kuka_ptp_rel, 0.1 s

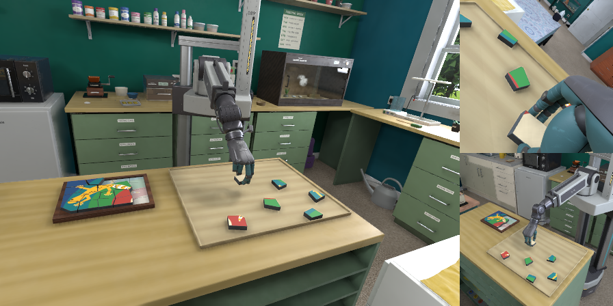R joints -15 77 14 14 -42 -23, 601 191 68, -1 0 -100, 86 50 -1, 36, tips 16 19 121, 24 70 123, 6 70 123, -8 28 64, -17 31 56. Torso joints 703. Base. Camera 1405 136 490, -92 0 -38, -4 100 9

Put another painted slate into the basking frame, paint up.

PTP_REL {A1 0.41, A2 -0.06, A3 1.3, A4 -2.88, A5 0.41, A6 5.47}
GRIP(21.3)
